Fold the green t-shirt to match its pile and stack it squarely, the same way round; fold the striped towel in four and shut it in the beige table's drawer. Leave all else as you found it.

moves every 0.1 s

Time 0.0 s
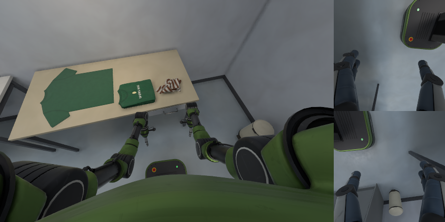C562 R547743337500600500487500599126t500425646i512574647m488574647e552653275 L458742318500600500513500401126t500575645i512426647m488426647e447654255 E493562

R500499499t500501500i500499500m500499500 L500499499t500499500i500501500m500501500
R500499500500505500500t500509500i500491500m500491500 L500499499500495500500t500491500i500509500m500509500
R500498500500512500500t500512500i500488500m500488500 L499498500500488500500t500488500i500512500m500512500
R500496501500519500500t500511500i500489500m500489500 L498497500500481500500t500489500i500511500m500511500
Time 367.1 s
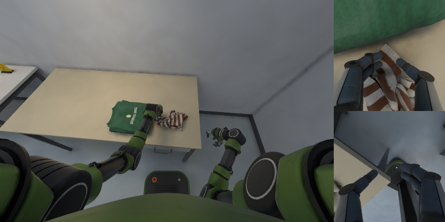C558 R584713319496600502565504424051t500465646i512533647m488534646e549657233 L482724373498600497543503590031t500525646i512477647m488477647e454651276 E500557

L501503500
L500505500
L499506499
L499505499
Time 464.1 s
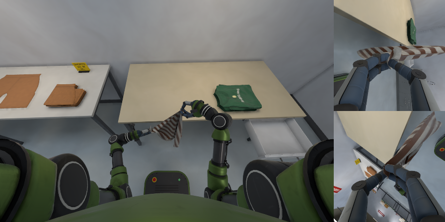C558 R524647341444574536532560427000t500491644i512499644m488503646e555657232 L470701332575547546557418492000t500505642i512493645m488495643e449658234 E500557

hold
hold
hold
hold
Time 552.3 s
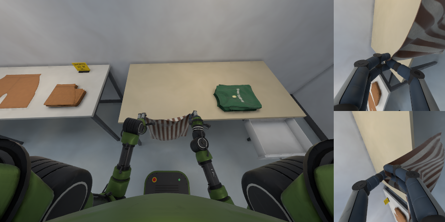C558 R543672347498562579487578439000t500492643i512498644m488503646e565651209 L462672345497553585515584448000t500502641i512494645m488498643e442657228 E500557

R499499501
hold
hold
hold
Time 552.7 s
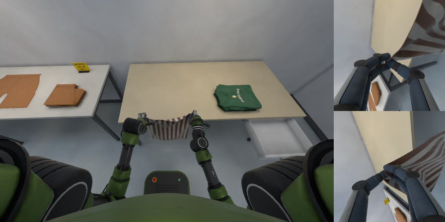C558 R543672347498561579487578439000t500492643i512498644m488503646e565651210 L462672345497553585515584448000t500502641i512494645m488498643e442657228 E500557

hold
hold
hold
hold
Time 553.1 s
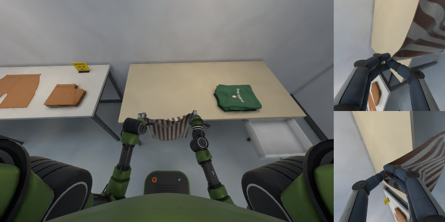C558 R543672347498561579487578439000t500493643i512498644m488503646e565651210 L462672345497553585515584448000t500502641i512494645m488498643e442657228 E500557

hold
hold
hold
hold
hold
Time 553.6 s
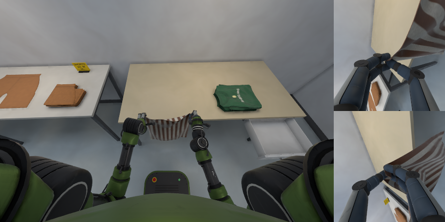C558 R543672347498561579487578439000t500493643i512498644m488503646e565651210 L462672345497553585515584448000t500502641i512494645m488498643e442657228 E500557

hold
hold
hold
hold
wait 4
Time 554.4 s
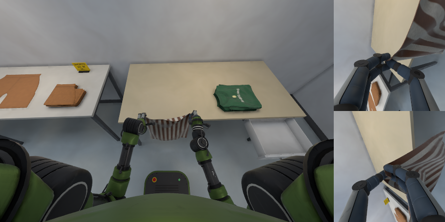C558 R543672347498562579487578439000t500493643i512498644m488503646e565651210 L462672345497553585515584448000t500502641i512494645m488498643e442657228 E500557

hold
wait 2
R500496499 L500497499
R500490499e500491500 L500491499e500491500
R500482499e500482500 L500482499e500482500
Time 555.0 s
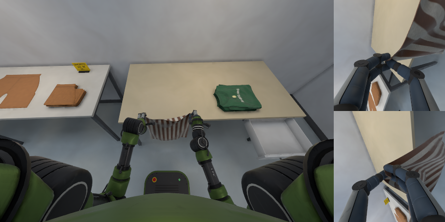C558 R543671347498562579487578439000t500493643i512498644m488503646e565652209 L462671345497553585515584448000t500502641i512494645m488498643e442658228 E500557

R500473499e500474500 L500473499e500475501
R500468499e500473500 L500468499e501473502
R500467499e500473500 L500467499e501473502
R500469499e500473500 L499469499e500473501
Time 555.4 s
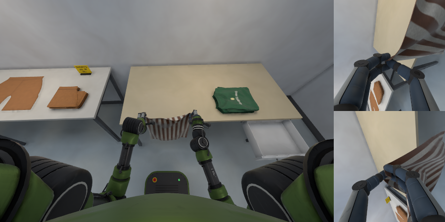C558 R543670347498562579487578439000t500493643i512498644m488503646e565653210 L462670345497553585515584448000t500502641i512494645m488498643e442658228 E500557

R500472499e500473500 L499472499e500473500
R500472499e500473500 L500473499e500473500
R500473499e500473500 L500473499e500473500
R500473499e500473500 L500473499e500473500
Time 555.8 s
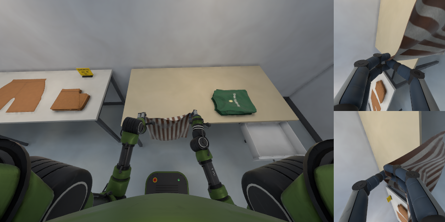C558 R543670347498562579487578439000t500493643i512498644m488503646e565653209 L462670345497553585515584448000t500502641i512494645m488498643e442658228 E500557

R500474499e500473500 L500474499e500473500
R500476499e500473500 L500476499e500473499
R500481499e500474500 L500481499e499474497
R500488499
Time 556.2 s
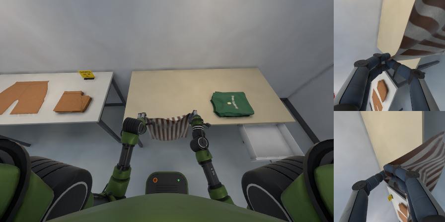C558 R543672347498561579487578439000t500493643i512498644m488503646e565652209 L462671345497553585515584448000t500502641i512494645m488498643e442658228 E500557

hold
L500498499
hold
hold
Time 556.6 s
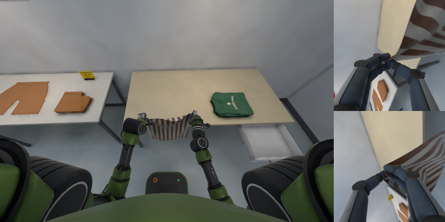C558 R543672347498562579487578439000t500493643i512498644m488503646e565651209 L462672345497553585515584448000t500502641i512494645m488498643e442657228 E500557

hold
hold
hold
B501500500
B506500500
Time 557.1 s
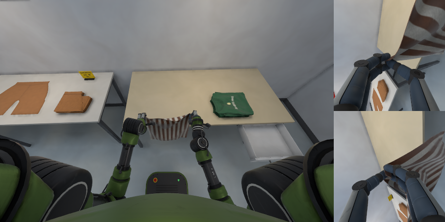C558 R543672347498561579487578439000t500493643i512498644m488503646e565651210 L462672345497553585515584448000t500502641i512494645m488498643e442657228 E500557

B514500501
B524500501
B534499501
B542499501
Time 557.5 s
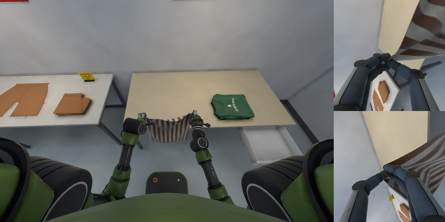C557 R543672348498561579487578439000t500493643i512498644m488503646e565652212 L462671346498552585515584448000t500502641i512494645m488498643e442657230 E500557

B549499502
B555500502
B560499502
R499500500 B562499502
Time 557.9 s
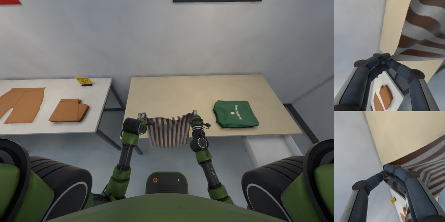C558 R543672347498561579487578439000t500493643i512498644m488503646e565651210 L462672345497553585515584448000t500502641i512494645m488498643e442657228 E500557

B563499503
B562500502
B560499502
B556499502
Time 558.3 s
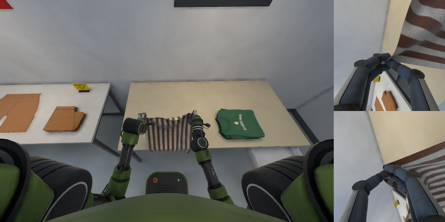C558 R543672347498562579487578439000t500493643i512498644m488503646e565651209 L462672345497553585515584448000t500502641i512494645m488498643e442657227 E500557

B551499502
B545500502
B537500501
B528500501
